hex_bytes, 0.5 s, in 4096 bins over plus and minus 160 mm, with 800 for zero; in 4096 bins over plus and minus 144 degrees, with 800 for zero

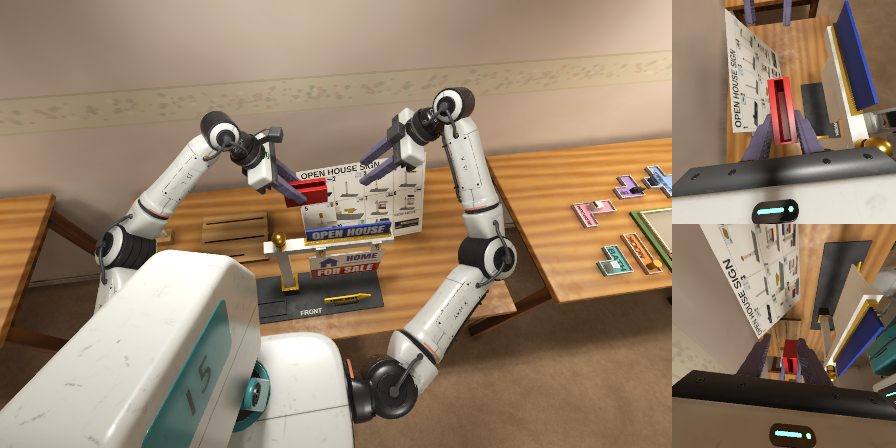R 88 607 506, -55 83 7, -5 5 -100, 50. L -80 656 475, 51 86 8, 17 -2 -98, 38. Base. Camera 1008, 2 87 50, 100 -2 0

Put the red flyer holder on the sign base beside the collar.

D816CB88488383291E9C81FF90D78480C813856C29800800800
